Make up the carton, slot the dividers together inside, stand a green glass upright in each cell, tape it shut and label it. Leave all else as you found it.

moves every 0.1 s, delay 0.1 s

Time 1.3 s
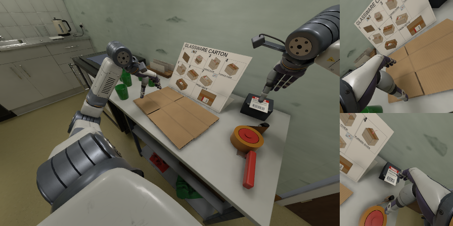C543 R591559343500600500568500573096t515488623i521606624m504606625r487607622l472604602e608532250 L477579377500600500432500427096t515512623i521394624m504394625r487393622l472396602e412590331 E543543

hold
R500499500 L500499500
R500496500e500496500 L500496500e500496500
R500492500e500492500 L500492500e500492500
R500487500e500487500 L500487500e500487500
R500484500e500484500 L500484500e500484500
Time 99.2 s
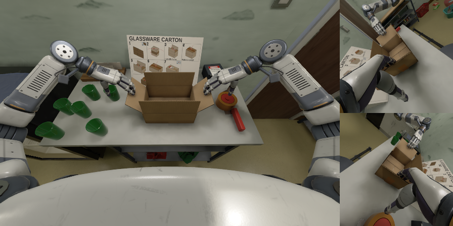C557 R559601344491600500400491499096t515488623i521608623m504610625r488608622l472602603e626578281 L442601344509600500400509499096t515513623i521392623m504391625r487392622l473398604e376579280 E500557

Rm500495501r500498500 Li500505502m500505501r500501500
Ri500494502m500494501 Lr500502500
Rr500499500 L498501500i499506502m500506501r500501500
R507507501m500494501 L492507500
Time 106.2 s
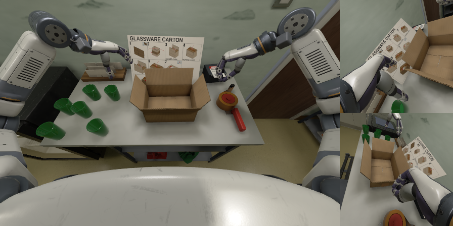C557 R557580345487597479414500552002t516540622i521556625m504557624r488560622l472562609e626570284 L447579361513599506439513422096t515512623i521398625m504394625r487393622l472396602e376570285 E500557

R509500500 B500509500
R511500500 B500510500
R512500500 B500511500
R513500500 B500512500
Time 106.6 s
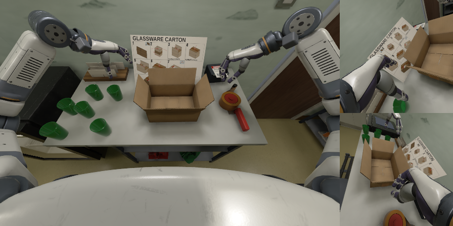C557 R561580345487597479414500552010t515534624i521559625m504559625r488560622l472562609e628569282 L447578361513599506439513422096t515512623i521398625m504394625r487393622l472396602e376570285 E500557

R514500500 B500513500
R515500500 B500514500
R515500500 B500515500
R517500500 B500516500
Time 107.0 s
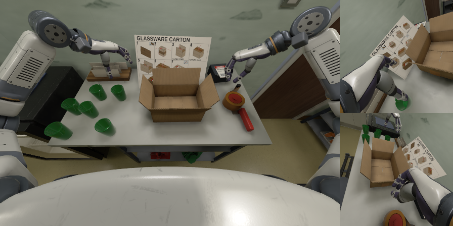C557 R566580345487597479414500552010t515534624i521559625m504559625r488560622l472562609e629568280 L447578361513599506439513422096t515512623i521398625m504394625r487393622l472396602e376570285 E500557

R517500500 B500516500
R517500500 B500516500
R518500500 B500517500
R518500500 B500517500
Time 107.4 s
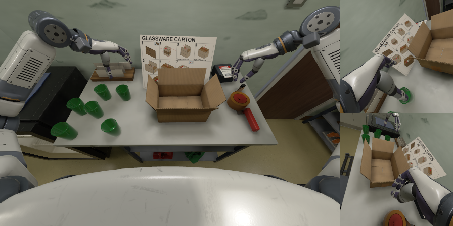C557 R574580345487597480414500552010t515534624i521559625m504559625r488560622l472562609e632567277 L447579361513599506439513422096t515512623i521398625m504394625r487393622l472396602e377570285 E500557

R517500501 B500516500
R517500501 B500516500
R518500500 B500516500
R517500500 B500516500
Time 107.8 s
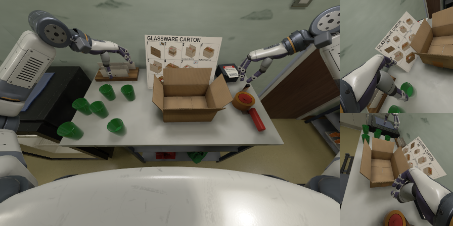C557 R581580345487597479414500552010t515534624i521559625m504559625r488560622l472562609e632566275 L447579361513599506439513422096t515512623i521398625m504394625r487393622l472396602e376570285 E500557

R516500500 B499515500
R515500500 B499514500
R514500499 B501513500
R514500501 B501512500
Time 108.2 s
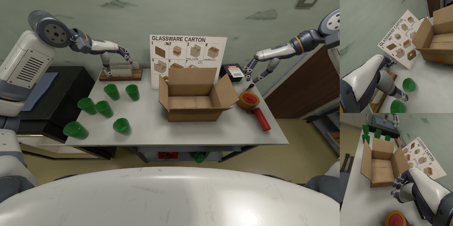C557 R588580345487597480414500552010t515534624i521559625m504559625r488560622l472562609e634566273 L447578361513599506439513422096t515512623i521398625m504394625r487393622l472396602e377570285 E500557

R512501502 B499511500
R511500500 B499510500
R510499498 B500509500
R508500500 B500508500
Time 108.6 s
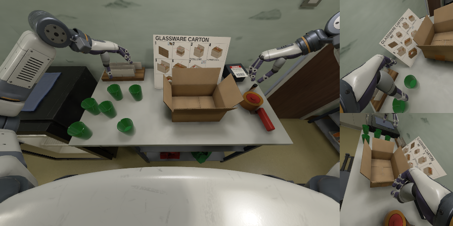C557 R593580345487597479414500552010t515534624i521559625m504559625r488560622l472562609e635565272 L447578361513599506439513422096t515512623i521398625m504394625r487393622l472396602e377570285 E500557

R507501501 B500507500
R506500501 B500505500
B500503500
R502500499
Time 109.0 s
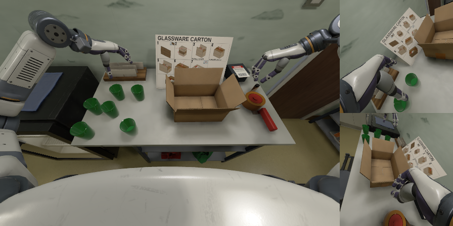C557 R595580345488597479414500552010t515534624i521559625m504559625r488560622l472562609e635565271 L447579361513599506439513422096t515512623i521398625m504394625r487393622l472396602e376570285 E500557

hold
hold
hold
hold
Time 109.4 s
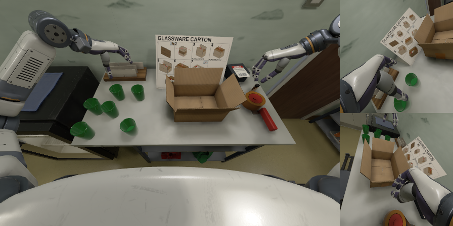C557 R596580345488597479414500552010t515534624i521559625m504559625r488560622l472562609e634565271 L447579361513599506439513422096t515512623i521398625m504394625r487393622l472396602e376570285 E500557

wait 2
Lr500501500
Li501497499m501500500r500520501l501508504
Li502497499m502500500r501552487l503536506
Lr502563457l507561486
Li502497499r502543447l506555457
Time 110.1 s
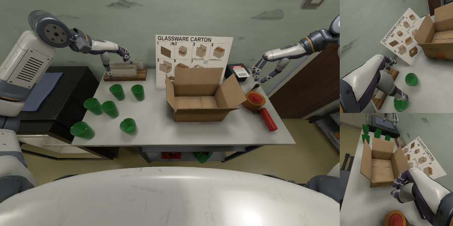C557 R596580345488597479414500552010t515534624i521559625m504559625r488560622l472562609e634565271 L447579361513599506439513422096t515512623i522397625m505394625r487417622l473408608e376570285 E500557

Lr502515460l503528453
Lr501501486l501504474
Ll500498492
Lr500500497l501499496
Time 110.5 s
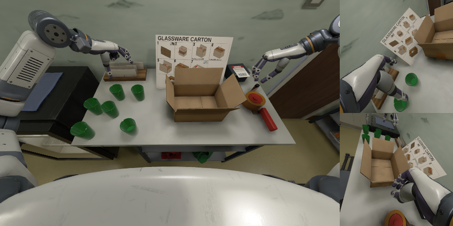C557 R596580345488597479414500552010t515534624i521559625m504559625r488560622l472562609e634565271 L447579361513599506439513422096t515512623i524396625m506394625r490460569l478462563e376570285 E500557

L498501504500499500500t500495501i500502500m500501500
L491504521501494500500t500490503i500503501m500504501
L484508538502490501500t500491501i500504500m500506500
L481511547502487501500i500501499
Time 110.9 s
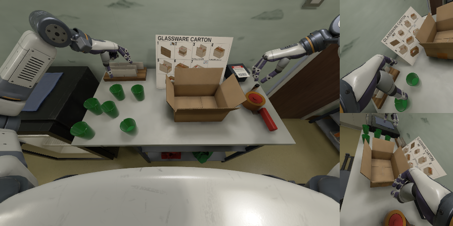C557 R596580345488597479414500552010t515534624i521559625m504559625r488560622l472562609e634565271 L446579362513599507440513421096t515509623i523399626m506394625r490460567l479461560e377571286 E500557

L480511548502487501500t500492499i500507499m500510500
L480510549502486501500t500497499m500511500
L480509548502486501500t500491500m500512500
L480510548502486501500i501507499m501506500
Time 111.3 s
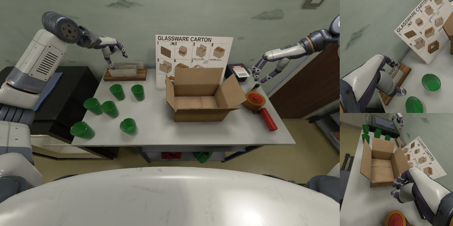C557 R596580345488597479414500552010t515534624i521559625m504559625r488560622l472562609e634565271 L438583384510599511457514411076t515498624i523408627m506406625r490460566l479461559e382572293 E500557

L480510548503487501500t500488500i500511500m501510500
L480511549503487501500t500495500i500511500m500505500
L480511549503486501500t500490500i500511500m500511500
L480510548503486501500t500495500i500502500m500503500
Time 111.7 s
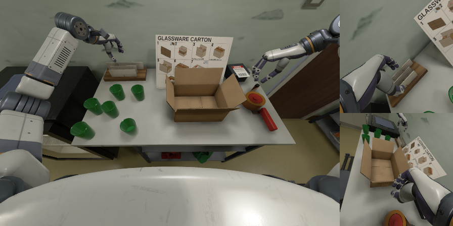C557 R596580345488597479414500552010t515534624i521559625m504559625r488560622l472562609e634565271 L430587403507599515474516405056t515488624i523418626m507417625r490460566l479461559e391572301 E500557

L480510548503486501500t501483498i499506499m500508498r500500498l500500498
L480510548502486501500t500493500i500506500m500509500r500499500l500500501
L481513546502487501500t500491500i500512500m500512500l500500501
L486521536502490501500t500500501i501506500m500509501
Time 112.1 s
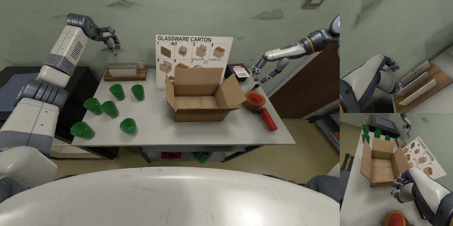C557 R596580345488597479414500552010t515534624i521559625m504559625r488560622l472562609e634565271 L421592423503598518492519402035t515476624i523425625m506425624r490460565l479461558e403568312 E500557

L490532525502493501500t500498500i500505500m500505500
L494543513t500497499i500503499m500502499
L497546505t501489497i499507498m500505498r500500497l500500498
L499531500501499501500t500501500i501500500m500500501r500501500l500501500
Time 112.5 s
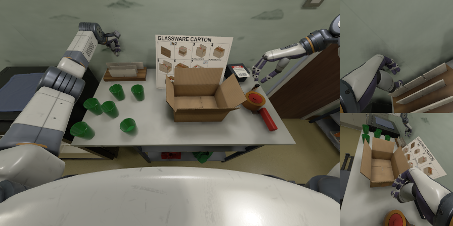C557 R596580345488597479414500552010t515534624i521559625m504559625r488560622l472562609e634565271 L417603434500598520502520402024t515473624i524433625m506434625r490459566l479461560e417565318 E500557

L500511500t500496499i500502500m500503500r500500499l500500499
Lt499505502i500497501m500498501r500500501l500500501
Lt500495500i499502500m500503499r500500499l500500499
Lt500503501i500499500m500498500r500500501l500500501
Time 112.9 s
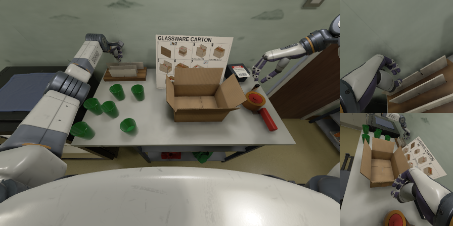C557 R596580345488597479414500552010t515534624i521559625m504559625r488560622l472562609e634565271 L417611434499598521503521402018t515469623i524436625m506437625r490460565l478461559e418569318 E500557

L500506500i500499500
L500516499m500497501
L500523498
L500525498
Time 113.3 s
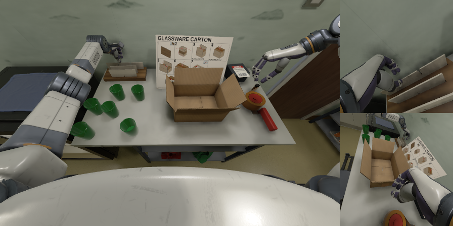C557 R596580345488597479414500552010t515534624i521559625m504559625r488560622l472562609e634565271 L417614434499598521503521402022t515472624i523435625m506435625r490460566l478461560e418570318 E500557

L500519498
hold
hold
L500500500t500499501m500502500
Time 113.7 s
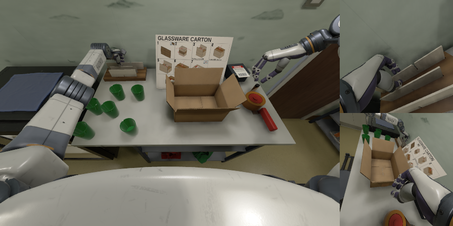C557 R596580345488597479414500552010t515534624i521559625m504559625r488560622l472562609e634565271 L417621433499598521503521402023t515472624i523434625m506434625r490460566l478461560e419573317 E500557

Lt500495501i500503501m500505500
Lt500495500m500505500
Lt500493499i500504500m500506499
Lt500494500i500506500m500506500
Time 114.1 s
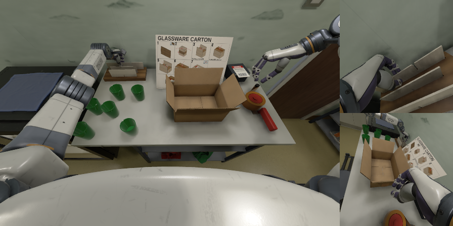C557 R596580345488597479414500552010t515534624i521559625m504559625r488560622l472562609e634565271 L417621433499598521503521402016t515469625i523436626m506438626r490460566l478461560e419573317 E500557

Lt500495500i500506500m500505500
Lt500496500i500506500m500505500
Lt500495500i500507500m500505500
Lt500495500i500506500m500505500
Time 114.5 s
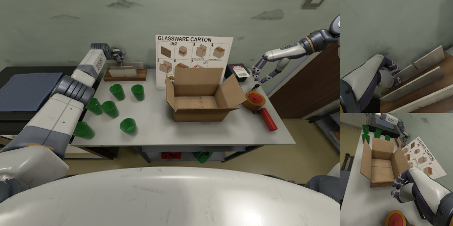C557 R596580345488597479414500552010t515534624i521559625m504559625r488560622l472562609e634565271 L417621433499598521503521402004t515463625i523443626m506444625r490460566l478461560e419573317 E500557

L500493500t500498499i500502499m500501499
L500482500t501493497i499503498m499503498r500500499l501500499
L500469500t501487494i499504497m499505496r500500497l501500497e487489499
L499458500t501485494i499506497m499506496
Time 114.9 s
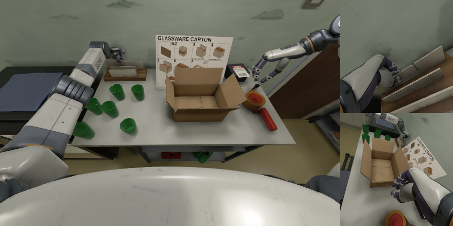C557 R596580345488597479414500552010t515534624i521559625m504559625r488560622l472562609e634565271 L417618433499598521503521402000t515461625i524446626m506446625r490460566l478461560e418572317 E500557

L500450499m500507497r500500497l501500497
L501447497t501487496r500500497l501500497
L505452490r500500497
L511460480499501500500r500500497l500500498
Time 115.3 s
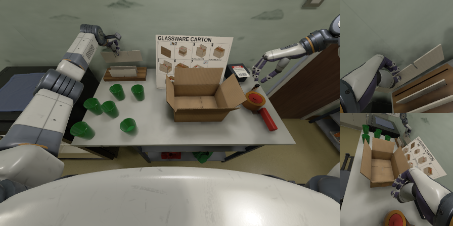C557 R596580345488597479414500552010t515534624i521559625m504559625r488560622l472562609e634565271 L417602433499598521503521402000t515460624i524446625m506447625r490460563l479461556e413565317 E500557

L517472468499502500500t501487495r500500497l500500498
L522482458499502499500
L525487451499502499500m499507496r500499498l500499498e466512476
L527488450499503500500e470508477
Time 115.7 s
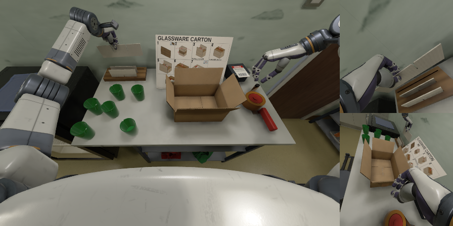C557 R596580345487597479414500552010t515534624i521559625m504559625r488560622l472562609e634565271 L422587423499598521501521402000t515460624i524446625m507447625r491460559l479461554e402567311 E500557

L527488450e476504481
L527488451498503499500r499499499l500499499
L527488450
L527487451498503499500
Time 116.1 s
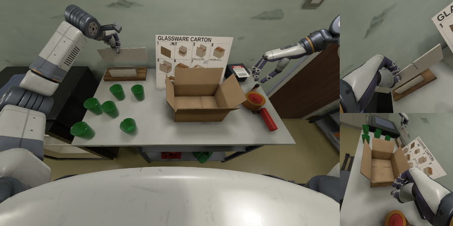C557 R596580345487597479414500552010t515534624i521559625m504559625r488560622l472562609e634565271 L434581401500598520498520402000t515460624i524446625m507447625r490459557l479460552e391570302 E500557

L528488452r500499499l500499499
L529488453498503500500
L533490457
L537492464498502500500
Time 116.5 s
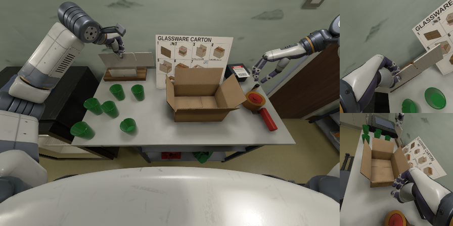C557 R596580345487597479414500552010t515534624i521559625m504559625r488560622l472562609e634565271 L445576381501598519495519402000t515460624i524446625m507447625r490458556l478458551e387570298 E500557

L544495472499503500500e517497516
L551497479499503500500e524496522
L554499485498502499500
L556499487498502499500
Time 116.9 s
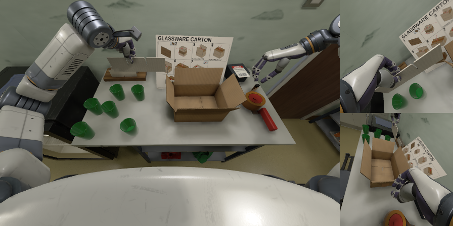C557 R596580345488597479414500552010t515534624i521559625m504559625r488560622l472562609e634565271 L462574368501598518492518402000t515460624i524446625m507447625r490458556l478458551e392569304 E500557

L556500487499502500500
L556500486499503500500
L556500487499503500500
L556500487
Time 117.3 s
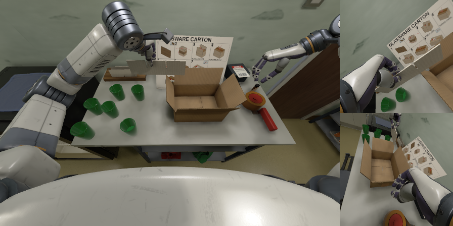C557 R596580345488597479414500552010t515534624i521559625m504559625r488560622l472562609e634565271 L484573363502599516489516402000t515460624i524446625m507447625r490458556l478458551e409569314 E500557

L557500487499502500500
L556500487499502500500e545490514
L556500487500503500500e539475513
L555500486500503500500e535464511
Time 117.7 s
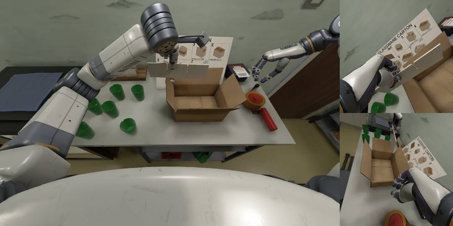C557 R596580345488597479414500552010t515534624i521559625m504559625r488560622l472562609e634565271 L507573357502599515486515402000t515460624i524446625m507447625r490458556l478458551e428567321 E500557

L555500486499502499500e537459508
L555499487499502499500e539460505
L542500490e532475502
L520500495e517491500
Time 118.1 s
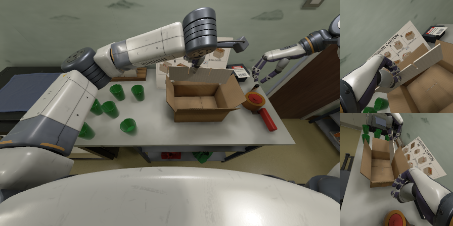C557 R596580345488597479414500552010t515534624i521559625m504559625r488560622l472562609e634565271 L530574352503599514483514402000t515460624i524446625m507447625r490458556l478458551e443552325 E500557

L504499499e503499500
Le498500500
hold
hold
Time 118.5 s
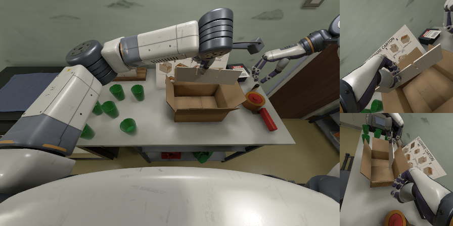C557 R596580345488597479414500552010t515534624i521559625m504559625r488560622l472562609e634565271 L535574350503599514483514403000t515460624i524446625m507447625r490458556l478458551e448549324 E500557

hold
L501500501
hold
hold
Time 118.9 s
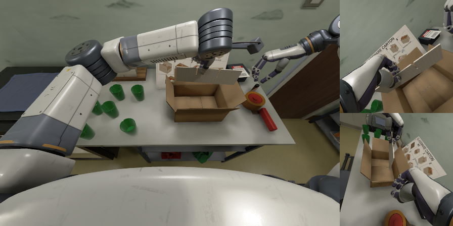C557 R596580345488597479414500552010t515534624i521559625m504559625r488560622l472562609e634565271 L535574350503599514483514403000t515460624i524446625m507447625r490458556l478458551e448549324 E500557

hold
L500503500t502486495i498505499r500499500
L500518500499502501500
L500534500498505503500
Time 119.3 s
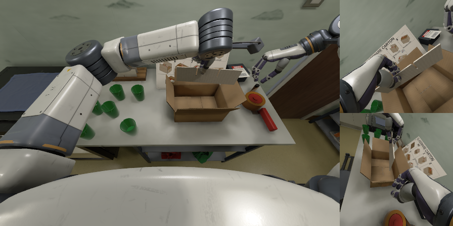C557 R596580345488597479414500552010t515534624i521559625m504559625r488560622l472562609e634565271 L535574351503599514483514403000t516460624i524446625m507447625r490458556l478458551e448549325 E500557

L501543500498506503500
L501544500498505502500e494520499
L500542499499503502500
L500540500
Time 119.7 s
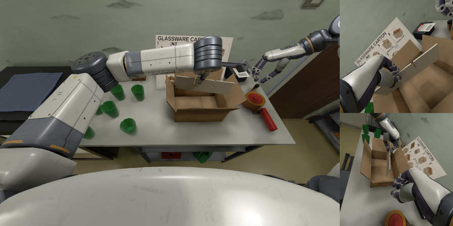C557 R596580345488597479414500552010t515534624i521559625m504559625r488560622l472562609e634565271 L535589350501599511476511404000t516460624i523446626m507447625r490457556l478458551e446557324 E500557

L500538500
L500539500
L500539500
L500536500500499499500e499517496
